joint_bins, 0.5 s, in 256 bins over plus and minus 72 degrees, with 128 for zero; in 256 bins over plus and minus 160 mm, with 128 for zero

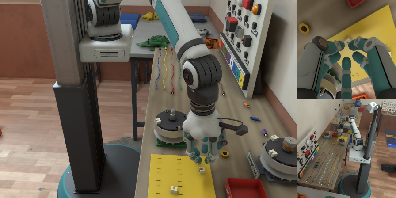R joints 62 50 78 8 49 112, 393 -565 75, 12 0 -99, -99 -1 -12, 23, tips 0 -20 146, 19 -6 146, 12 16 147, -11 16 147, -19 -6 146. Torso joints 729. Base. Camera 235 -1089 565, 1 86 -51, 100 -1 0

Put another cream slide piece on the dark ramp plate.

128 136 127 129 122 127 37 128 128 128 128 128 128 128 128 128 128 128 128 128 128 128 128 128 128 128
